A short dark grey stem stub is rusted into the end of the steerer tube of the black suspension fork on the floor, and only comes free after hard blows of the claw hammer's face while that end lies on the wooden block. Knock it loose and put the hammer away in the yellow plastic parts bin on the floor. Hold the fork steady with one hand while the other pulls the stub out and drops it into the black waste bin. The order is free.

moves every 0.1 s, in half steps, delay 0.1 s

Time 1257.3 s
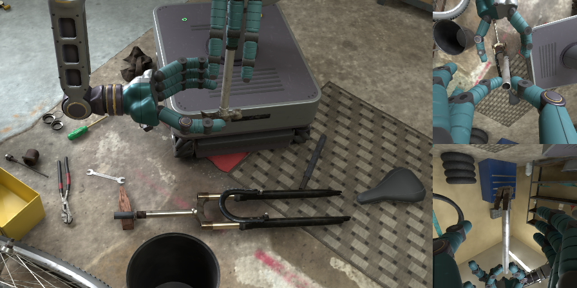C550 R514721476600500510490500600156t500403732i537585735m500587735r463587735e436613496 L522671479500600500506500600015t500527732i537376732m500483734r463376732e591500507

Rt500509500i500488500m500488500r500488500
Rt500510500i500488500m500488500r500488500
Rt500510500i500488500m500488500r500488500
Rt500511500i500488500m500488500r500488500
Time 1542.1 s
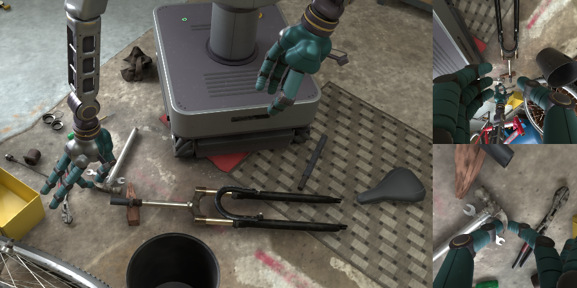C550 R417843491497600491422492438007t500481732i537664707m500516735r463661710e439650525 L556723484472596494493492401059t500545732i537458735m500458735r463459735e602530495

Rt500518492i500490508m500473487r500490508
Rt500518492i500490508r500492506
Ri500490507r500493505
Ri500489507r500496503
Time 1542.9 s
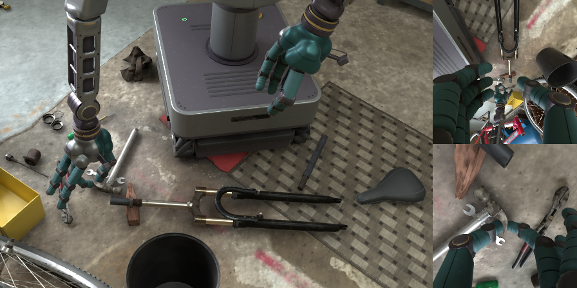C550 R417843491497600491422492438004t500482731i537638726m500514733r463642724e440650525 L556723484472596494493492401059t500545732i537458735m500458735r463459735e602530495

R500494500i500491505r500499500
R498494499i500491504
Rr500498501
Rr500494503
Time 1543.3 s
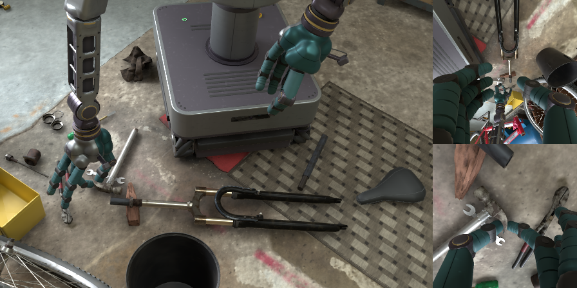C550 R417843491497600491422492438004t500482731i537626732m500514733r463641725e440650525 L556723484472596494493492401059t500545732i537458735m500458735r463459735e602530495

Rr500493504
hold
Rr500494503
R501490503497500503500
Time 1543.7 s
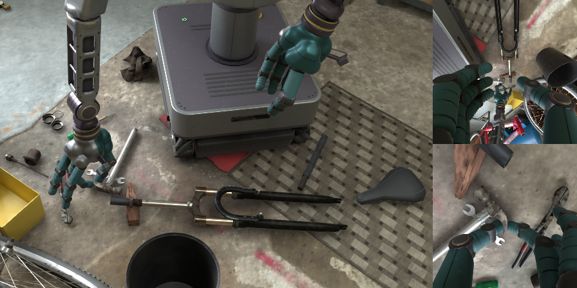C550 R417843491497600491422492438004t500482731i537624732m500514733r463634728e440650525 L556723484472596494493492401059t500545732i537458735m500458735r463459735e602530495

R501486503494500504500
R503482503493498508500r500496502
R504478502490498509500
R508472501487498510500
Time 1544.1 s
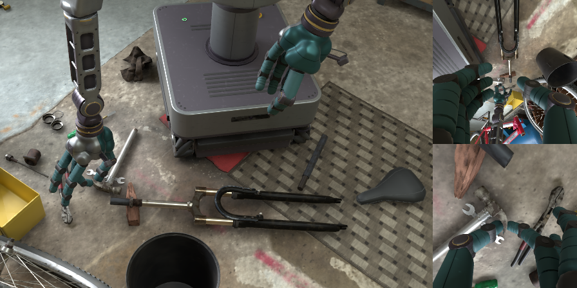C550 R417841492493599487423486438004t500482731i537624732m500514733r463630730e436647524 L556723484472596494493492401059t500545732i537458735m500458735r463459735e602530495

R506468500484496513500e446482526
R508466497481496514500e448490537
R504464495481496514500r500498500e455498540
R501466492479494513500e466502540
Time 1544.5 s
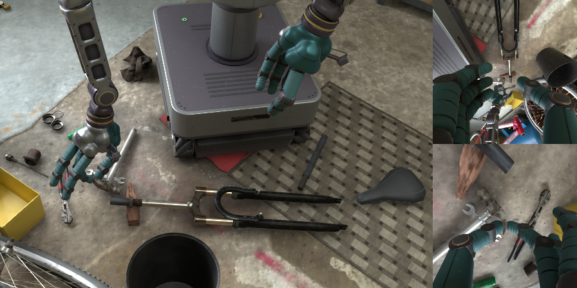C550 R418836492482596477426471439004t500482731i537624732m500514733r463628731e427642527 L556723484472596495493492401059t500545732i537458735m500458735r463459735e602530495

R498470488480494511500e475508535
R500482494487496505500r500498501e485510526
R499490497
R500494500498500499500
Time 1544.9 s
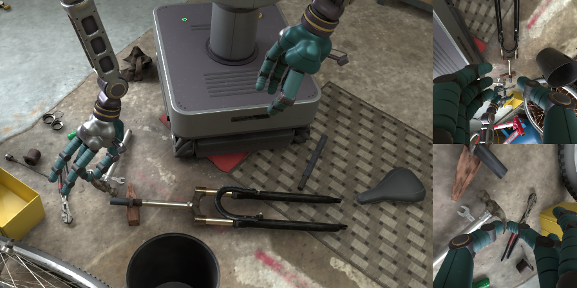C550 R418831490476591467431460440004t500482731i537624732m500514733r463625732e422643532 L556723484472596495493492401059t500545732i537458735m500458735r463459735e602531495

hold
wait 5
R502496501
hold
hold
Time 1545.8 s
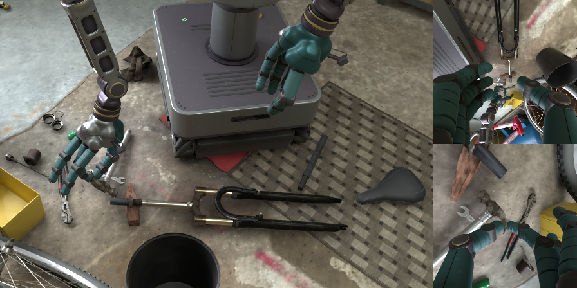C550 R418831490476591467430460440004t500482731i537624732m500514733r463624732e422643533 L556723484472596494493492401059t500545732i537458735m500458735r463459735e602530495

hold
R500486496491498505500
R497478490485494511500
R495472485481492514500
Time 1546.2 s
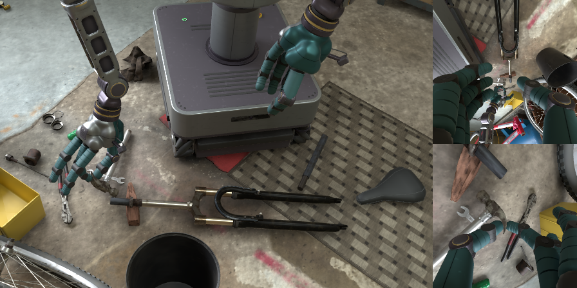C550 R418831489475590465431458441004t500482731i537624732m500514733r463624733e422643533 L556723484472596494493492401059t500545732i537458735m500458735r463459735e602530495

R492472482481492514500
R494476482482490512500
R498480484482488512500
R497480486483486510500
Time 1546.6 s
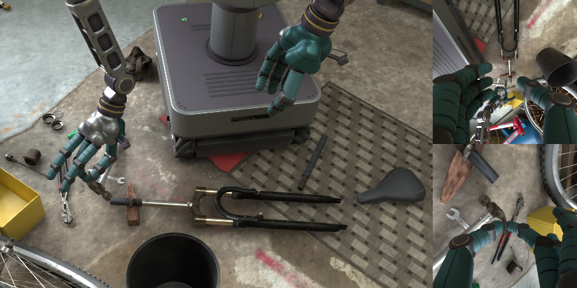C550 R417827486469583454439445442003t500482731i537624732m500514733r463624733e422645537 L556723484472596494493492401059t500545732i537458735m500458735r463459735e602530495

R499480487484484508500
R498480488484482508500
R501484492487482505500
R504486495490482504500
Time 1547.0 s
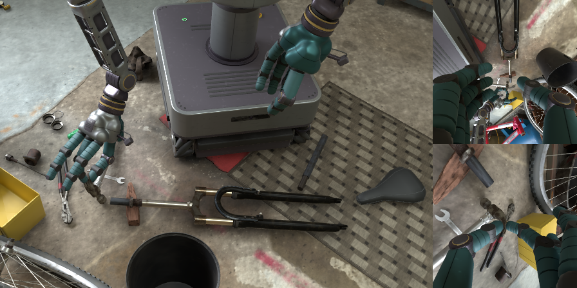C550 R416824482469575442450435442003t500482731i537624732m500513733r463624733e423649540 L556723484472596494493492401059t500545732i537458735m500458735r463459735e602530495

R502488496490484503500
R503490499493488501500
R504492502496492500500
hold
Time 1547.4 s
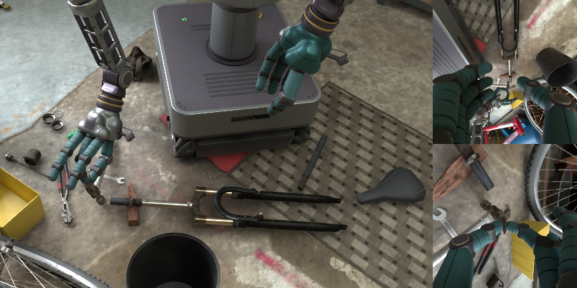C550 R417822481474571434458431441003t500482731i537624732m500513733r463624733e424650542 L556723484472596494493492401059t500545732i537458735m500458735r463459735e602530495

R502494501498498499500
hold
hold
R500496500502500501500
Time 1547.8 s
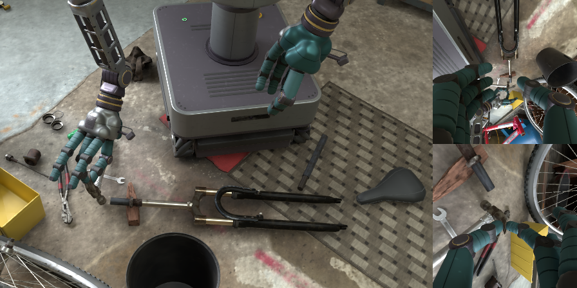C550 R417822481476570433459430441003t500482731i537624732m500513733r463624733e424651543 L556723484472596494493492401059t500545732i537458735m500458735r463459735e602530495

R498500499504500500500
R499502497
R499502497503500499500
R503500499503500499500
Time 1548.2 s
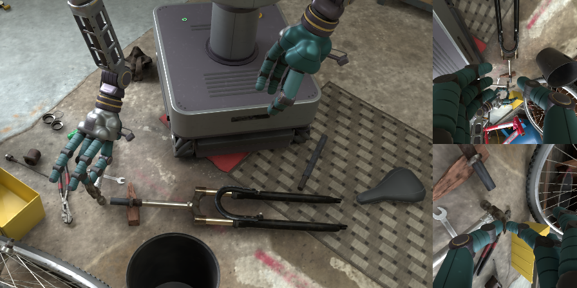C550 R417823481475571434460431440003t500482731i537624732m500513733r463624733e424651542 L556723484472596494493492401059t500545732i537458735m500458735r463459735e602530495

R503498499
R500496500502500501500
hold
hold
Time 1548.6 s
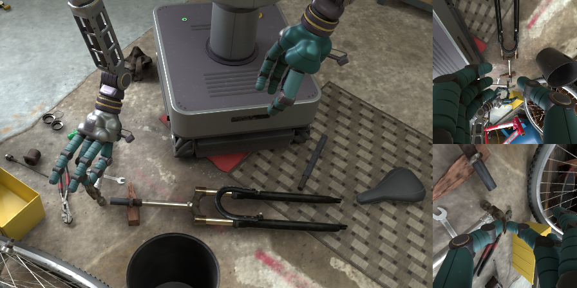C550 R417824480475572436459432439003t500482731i537624732m500513733r463624733e425651541 L556723484472596494493492401059t500545732i537458735m500458735r463459735e602530495

Rt500516493m500478490
Rt500513495m500483493
Rt500511495m500486494
Rt500510496m500488495
Rt500509496m500490496
Rt500508497m500491497
Rt500507497m500492497
hold
Rm500492497
R504496500500498500500t500506498m500493498
R509494499498494504500
R513494501497490507500
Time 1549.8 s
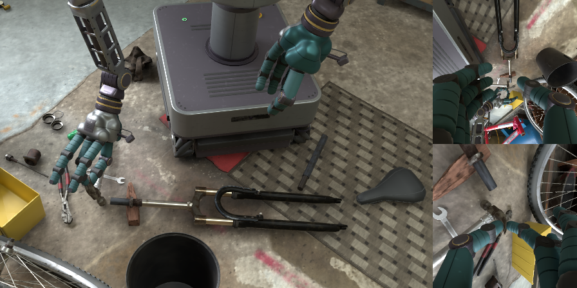C550 R417824480475573436460432439005t500482731i537624732m500515734r463624733e425651541 L556723484472596494493492401059t500545732i537458735m500458735r463459735e602530495

R516494502497490507500
R516494502499488508500
R519494501498486510500
R519494501498484510500
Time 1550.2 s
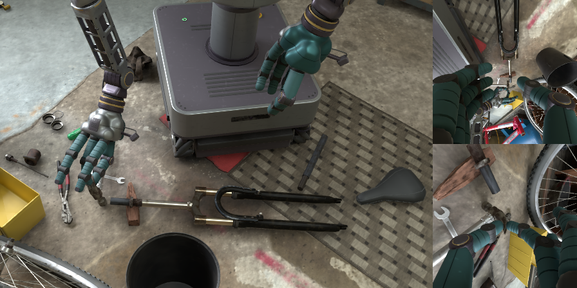C550 R420823481477570433468429437005t500481732i537624732m500515734r463624733e427652541 L556723484472596494493492401059t500545732i537458735m500458735r463459735e602530495

R519494501499484508500
R520496499499484508500
R520496499499484508500
R522496500501484507500
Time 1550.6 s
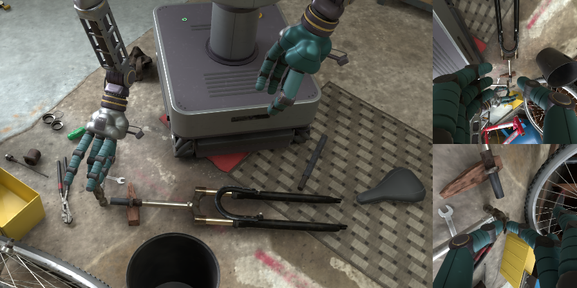C550 R424823481480568430480427434005t500481732i537624732m500515734r463624733e429653540 L556723484472596494493492401059t500545732i537458735m500458735r463459735e602530495

R518496499503484508500
R518496499504486506500
R516496498502490505500
R512496498503494503500
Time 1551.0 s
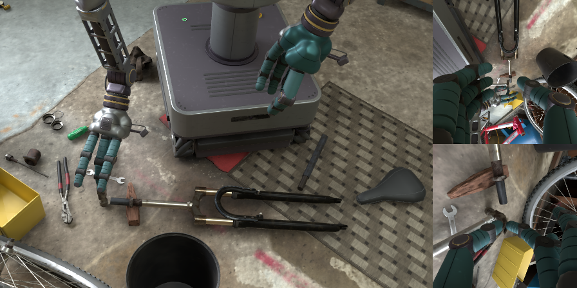C550 R428823481484568429492427432005t500481732i537624732m500515734r463624733e430653539 L556723484472596494493492401059t500545732i537458735m500458735r463459735e602530495

hold
R500496500500498500500
hold
hold
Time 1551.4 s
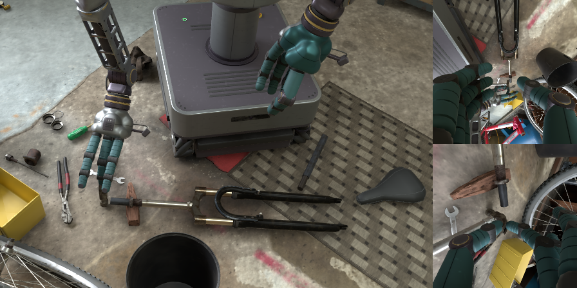C550 R429823480485569429495428431005t500481732i537624732m500515734r463624733e431652537 L556723484472596494493492401059t500545732i537458735m500458735r463459735e602530495

hold
R501498498
R500500496
hold
hold
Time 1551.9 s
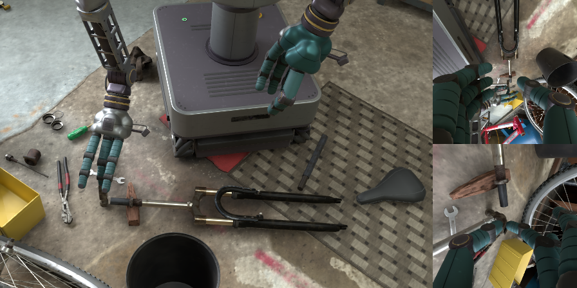C550 R429823480486569429495428431005t500482732i537624732m500515734r463624733e431653538 L556723484472596494493492401059t500545732i537458735m500458735r463459735e602530495

hold
Rt500510496i500505498m500485494r500505497
Rt500516493i500506497m500476489r500506497
Rt500518492i500503499m500473487r500503498
Rt500518492i500499500r500499501
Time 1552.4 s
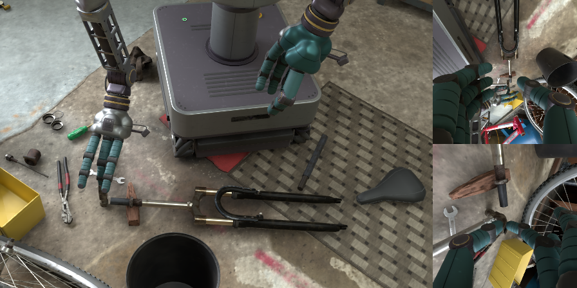C550 R429823480486569429495428431004t500482731i537627731m500515734r463627731e431653538 L556723484472596494493492401059t500545732i537458735m500458735r463459735e602530495

Ri500497502r500497502
Rr500497502
Ri500498501
hold
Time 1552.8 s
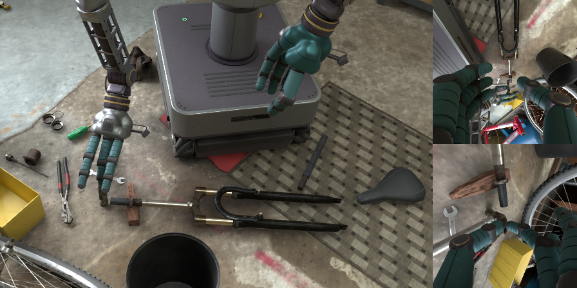C550 R429823480486569429495428431004t500483731i537626732m500515734r463626732e431653538 L556723484472596494493492401059t500545732i537458735m500458735r463459735e602530495

hold
R502494501
R500490500
R499484497503500499500
R497478497504500500500
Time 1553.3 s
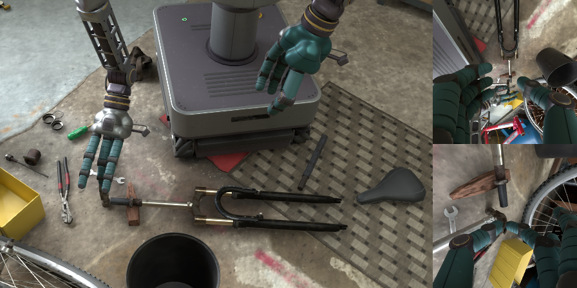C550 R429823480486569429495428431004t500482731i537625732m500514734r463625732e431652537 L556723484472596494493492401059t500545732i537458735m500458735r463459735e602530495

R493472497508500501500
R491470496510500502500
R490470494511500500500e474460468
R492472494513500501500e477458467
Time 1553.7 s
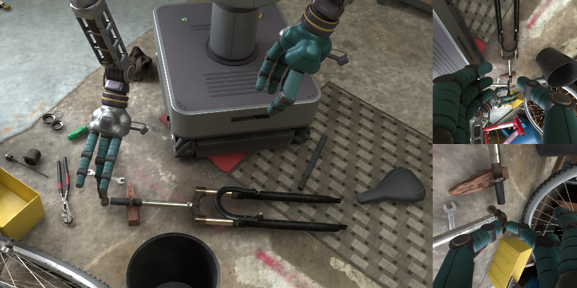C550 R428819479485573433495432427004t500481732i537625732m500514733r463625732e427646532 L556723484472596494493492401059t500545732i537458735m500458735r463459735e602530495

R491476496515500500500e480458464
R493480497515500500500e489462463
R495484496513498501500e492472471
R496488498508498501500e498482480
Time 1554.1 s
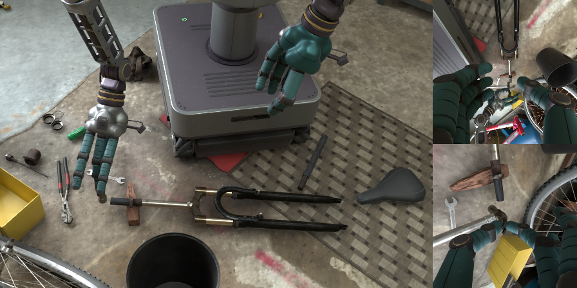C550 R427816479485578440495439421004t500481732i537625732m500514733r463625732e423638526 L556723484472596495493492401059t500545732i537458735m500458735r463459735e602530495

Re500492489
hold
R500492500502500501500
hold
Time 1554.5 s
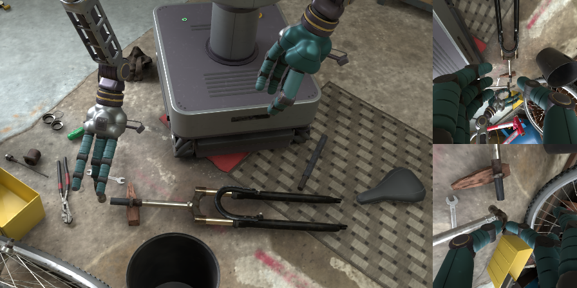C550 R426815479485580441496440420004t500481732i537625732m500514733r463625732e423636523 L556723484472596494493492401059t500545732i537458735m500458735r463459735e602530495

hold
R496486490504506500500
R489478478508510501500
R484472470510514502500t500520491m500476489r500499500
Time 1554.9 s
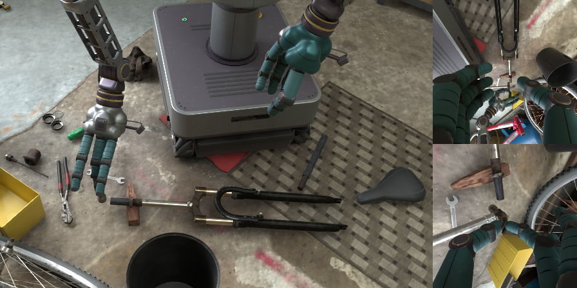C550 R426814477484581443494442419004t500481732i537625732m500513733r463625732e423635522 L556723484472596494493492401059t500545732i537458735m500458735r463459735e602530495

R486476477511514500500
R489476480509516499500
R491478485509516499500
R490478487509516499500
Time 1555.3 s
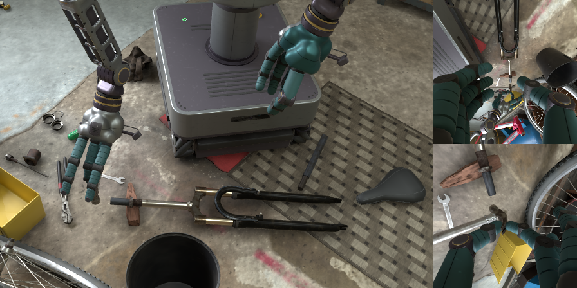C550 R423811473478584450485447417004t500481732i537625732m500513733r463624732e423629516 L556723484472596494493492401059t500545732i537458735m500458735r463459735e602530495

R490480487508516501500
R493480491506514500500
R497484492506510500500
R497488497504506500500
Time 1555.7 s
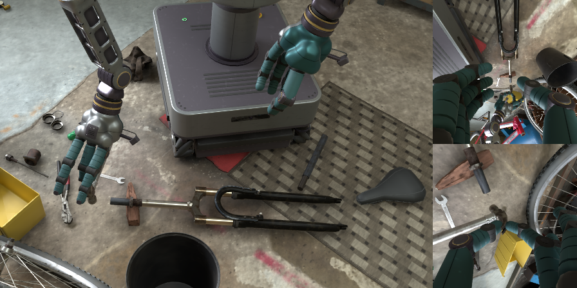C550 R421808471474586456476450417004t500481732i537625732m500513733r463624732e424624511 L556723484472596494493492401059t500545732i537458735m500458735r463459735e602530495

hold
R501492503
hold
hold
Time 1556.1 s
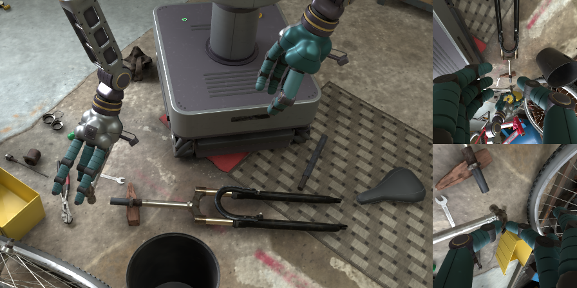C550 R421808470473587458474451417004t500481732i537625732m500513733r463624732e425623509 L556723484472596494493492401059t500545732i537458735m500458735r463459735e602530495

hold
hold
R497492501
hold
hold
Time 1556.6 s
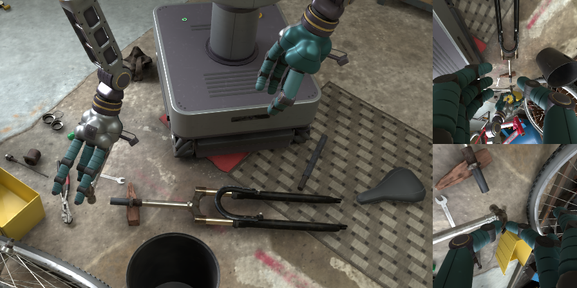C550 R420808470473586458475451417004t500481732i537625732m500513733r463624732e425623509 L556723484472596494493492401059t500545732i537458735m500458735r463459735e602530495

hold
Li500499500r500499500
Lt500511504i500483503m500490503r500482503
Lt500535507i500447505m500466505r500453504
